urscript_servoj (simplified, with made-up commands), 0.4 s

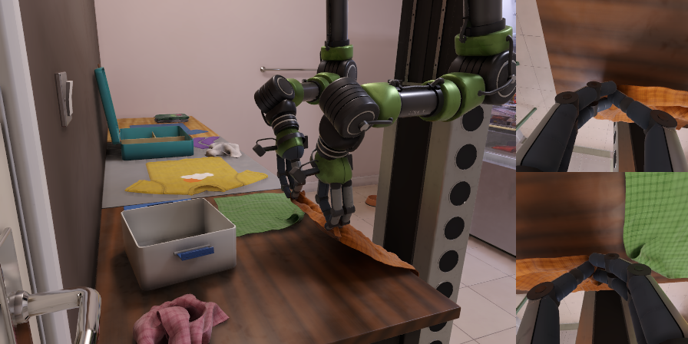R joints -35 -17 107 37 -73 120, 276 5 127, -10 0 -100, 2 -100 0, 0, tips 0 -17 143, 12 -7 142, -12 -5 142. L joints 9 -25 114 33 -98 86, 273 209 127, -10 10 -99, 1 -99 -10, 0, tips 0 16 142, 12 9 142, -12 7 142. Torso joints 793. Base. Camera 627 792 425, -31 -91 -28, -95 32 1
right: servoj([-0.6146, -0.2991, 1.8739, 0.6486, -1.2682, 2.1000])
right: rq_move(255)
right: set_thumb([0.000, -0.017, 0.143])
right: set_index([0.012, -0.007, 0.142])
right: set_middle([-0.012, -0.005, 0.142])
left: servoj([0.1654, -0.4379, 1.9921, 0.5806, -1.7182, 1.4981])
left: rq_move(255)
left: set_thumb([0.000, 0.016, 0.142])
left: set_index([0.012, 0.009, 0.142])
left: set_middle([-0.012, 0.007, 0.142])
set_torso([0.793])
set_base([0.000, 0.000, 0.0000])

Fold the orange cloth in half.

right: servoj([-0.4579, -0.0689, 1.6680, 0.6738, -1.3819, 1.9859])
right: set_thumb([0.000, 0.005, 0.132])
right: set_index([0.012, -0.019, 0.134])
right: set_middle([-0.012, -0.018, 0.135])
left: servoj([0.1870, -0.1742, 1.7749, 0.6742, -1.7643, 1.5162])
left: set_thumb([0.000, -0.003, 0.132])
left: set_index([0.012, 0.021, 0.134])
left: set_middle([-0.012, 0.019, 0.135])
